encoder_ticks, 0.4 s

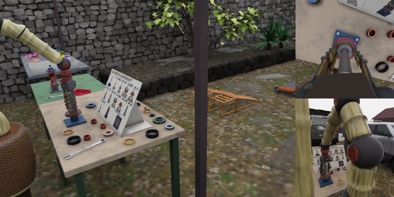R joints -5 -2 29 109 0 43 -18, 475 43 109, 0 0 -100, 39 -92 0, 56. Torso joints 105. Base. Camera 319 -1499 670, 38 86 -35, 90 -43 -7
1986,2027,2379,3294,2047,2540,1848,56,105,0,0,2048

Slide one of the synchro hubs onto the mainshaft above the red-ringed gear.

1988,2026,2378,3295,2049,2546,1845,69,104,0,0,2048
